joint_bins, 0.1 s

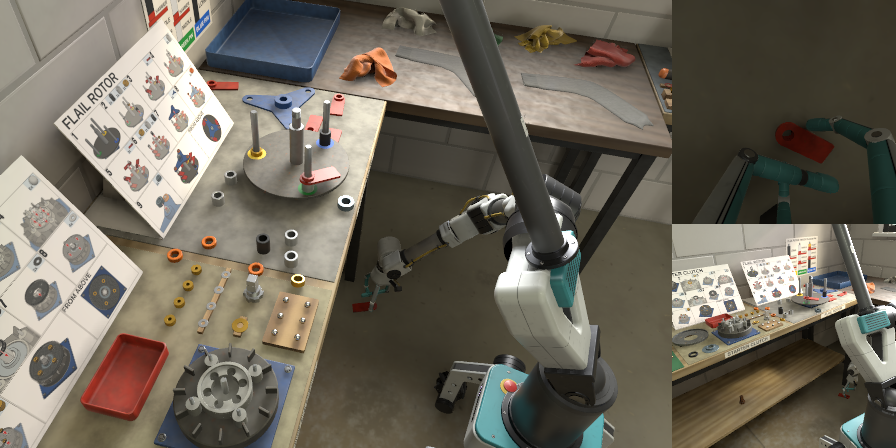R joints 51 42 -64 66 49 -43 -3, 559 -389 40, 5 4 -100, 85 52 6, 73, tips 0 54 154, 33 19 199, -32 18 199. Torso joints 5. Base. Camera 309 701 1624, 25 -64 -73, -91 -42 5

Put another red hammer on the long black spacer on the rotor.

129 125 128 124 128 129 128 107 128 128 128 128 128 128 128 128 128 128 128 128 128
